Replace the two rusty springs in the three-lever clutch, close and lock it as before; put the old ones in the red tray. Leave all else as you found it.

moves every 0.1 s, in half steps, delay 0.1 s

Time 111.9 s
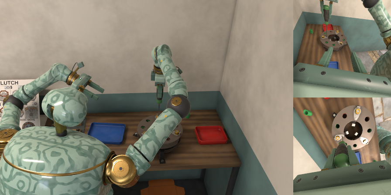C533 R519685535500600501490501400029e532653467 L449677524587542475473500404052e341693528

hold
hold
R499502498500454500500
R499502498499408498500
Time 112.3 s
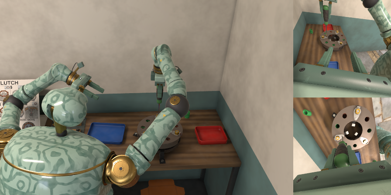C533 R519685535500600500501500400029e531652468 L449677524587542475473500404052e341693528

R499502498499386498500
R501502497499384498500
R501502497499384498500
R501502497499386498500
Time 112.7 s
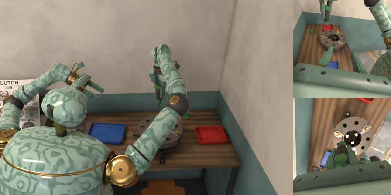C533 R519685535500600500567500425029e531651467 L449677524587542475473500404052e341693528

R501502497499386498500
R502502499499384498500
R502502499499384498500
R502502499499386498500
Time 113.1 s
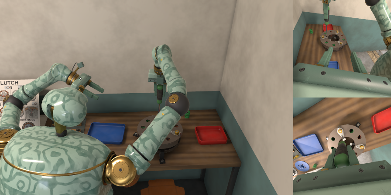C533 R519685535499600501600501508029e530649465 L449677524587542475473500404052e341693528

R502502499499386498500
R502502499499384498500
R502502499499384498500
R502502499499384498500
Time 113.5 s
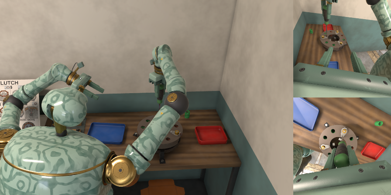C533 R519685535499600500570501572029e530648465 L449677524587542475473500404052e341693528

R502502499499384498500
R500502500499384498500
R500502500499386498500
R500502500500394500500
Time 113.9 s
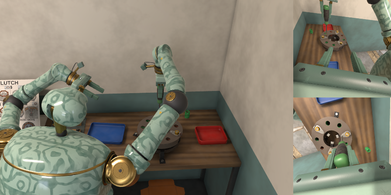C533 R519685535499600500495500600029e529646465 L449677524587542475473500404052e341693528

R502496499500442500500
R500492500500500500500
R500490500500554500500
R498492501500590500500
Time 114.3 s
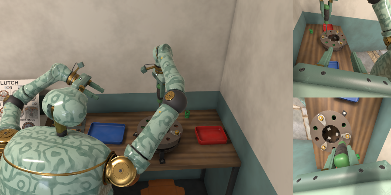C533 R520684535499600499469500595029e528646465 L449677524587542475473500404052e341694528

R498498501500606500500
R500500500500608500500
R501500497503608501500
R501498496503608501500
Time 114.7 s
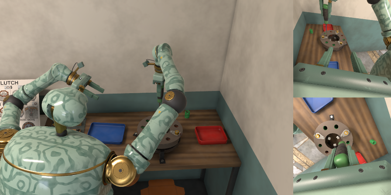C533 R520684535499600500551501586029e528646465 L449677524587542475473500404052e341693528

R499498496500608500500e507510502
R499498498500608500500
R499498498501608502500
R499498498501608502500
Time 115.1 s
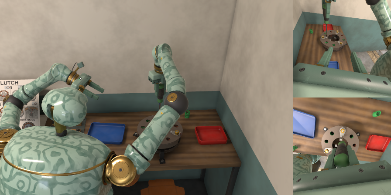C533 R520684535499600500594500535029e529648466 L449677524587542475473500404052e341693528

R499498498500610500500
R497500499500608500500
R497500497500608500500
R499500496500608500500
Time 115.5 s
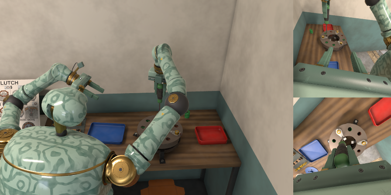C533 R519684535500600500591500458029e530649466 L449677524587542475473500404052e341693528

R499498498500608500500
R499500498500602500500
R497500499500566500500
R498502501
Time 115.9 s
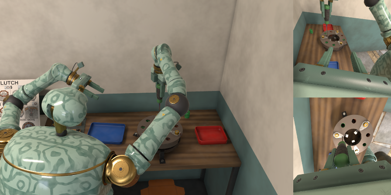C533 R519684535501600500539499408029e531650467 L449677524587542475473500404052e341693528

R497502503
R496502506
R494502508503500501500
hold
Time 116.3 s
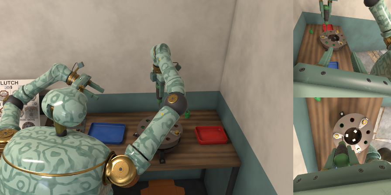C533 R519684535502600498535498406029e529650468 L449677524587542475473500404052e341693528

R500504500
R502504493
R502502493
hold
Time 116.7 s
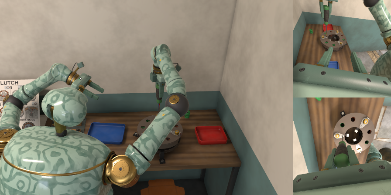C533 R519684535501600501535500406029e531651467 L449677524587542475473500404052e341693528

hold
R500502500498454501500
R502502499498410501500
R499502498498388501500
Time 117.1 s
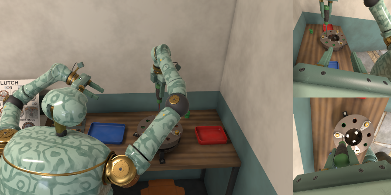C533 R519684535500600501553500415029e531651467 L449677524587542475473500404052e341693528

R499502498498386501500
R499502496500386500500
R501502496500386500500
R501502496499386498500
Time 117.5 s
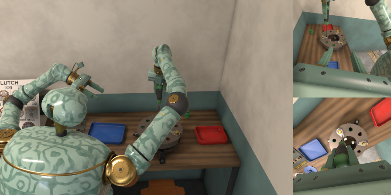C533 R519684535499600501598501480029e530649466 L449677524587542475473500404052e341693528

R501502497499386498500
R501502497499386498500
R503502497499386498500
R504502499499386498500
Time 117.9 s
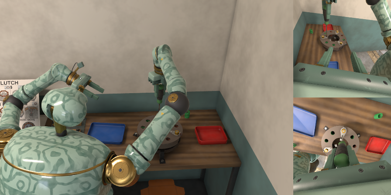C533 R519684535498600501582501557029e530648465 L449677524587542475473500404052e341693528

R504502499499384498500
R502502499499384498500
R502502499499386498500
R502502499499386498500
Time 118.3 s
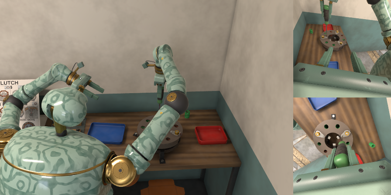C533 R519684534498600500514500599029e529647465 L449677524587542475473500404052e341693528

R504500499499396498500
R502496499
R502490499500500500500
R501490496499554498500
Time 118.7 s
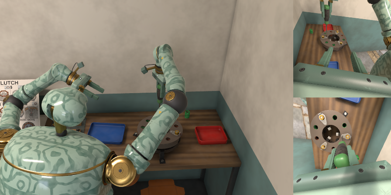C533 R520684535498600499461500592029e528646465 L449677524587542475473500404052e341693528

R498494494500590500500
R496498495500606500500
R497500497500608500500
R497500499500608500500
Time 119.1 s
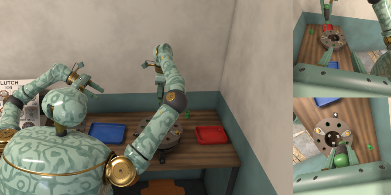C533 R520683534498600499524501597029e529646465 L449677524587542475473500404052e341693528

R496498499501608502500
R496498501501608502500
R496498501500608500500e504512507
R496498501500610500500
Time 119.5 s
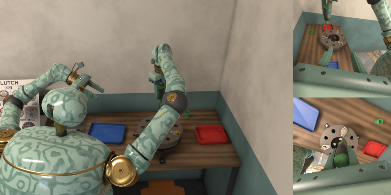C533 R519683534498600500585501552029e529647465 L449677524587542475473500404052e341693528

R498500501500610500500
R499498503500608500500
R499498503500608500500
R499498503501608502500
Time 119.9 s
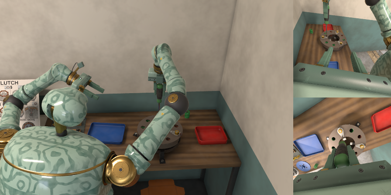C533 R519683535499600500597501476029e530649466 L449677524587542475473500404052e341693528

R501500502501608502500
R503500501498608501500
R501500502498602501500
R500500500500564500500
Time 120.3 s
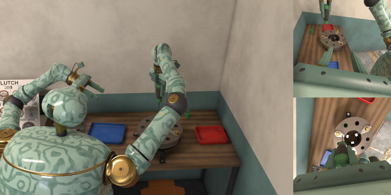C533 R519684536499600500545500411029e530651468 L449677524587542475473500404052e341693528

R501502497500524500500
R502500493500504500500
R503500491
R504500488
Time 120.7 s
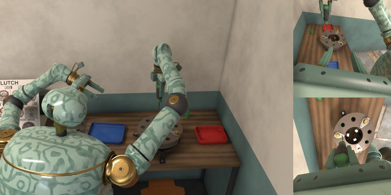C533 R519684535499600500535500406029e531651467 L449677524587542475473500404052e341693528

hold
R499502498
R497504503
R497506503
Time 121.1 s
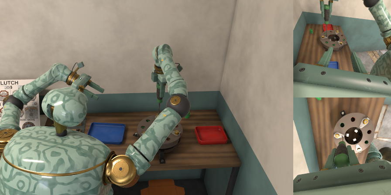C533 R519684535499600501535501406029e532651467 L449677524587542475473500404052e341693528

R498502501
hold
hold
R499502498500454500500
R499502498500410500500
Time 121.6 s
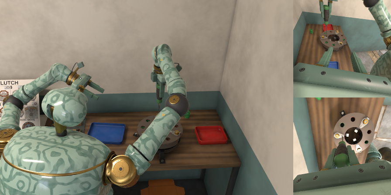C533 R519684535500600500535500406029e531651467 L449677524587542475473500404052e341693528

R499502498500390500500
R499502498499386498500
R499502496499384498500
R501502496500386500500
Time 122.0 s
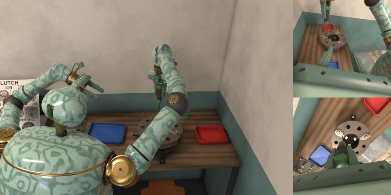C533 R519684535499600500587501451029e530650467 L449677524587542475473500404052e341693528

R501502497500386500500
R501502497499386498500
R501502497499386498500
R501502497499386498500
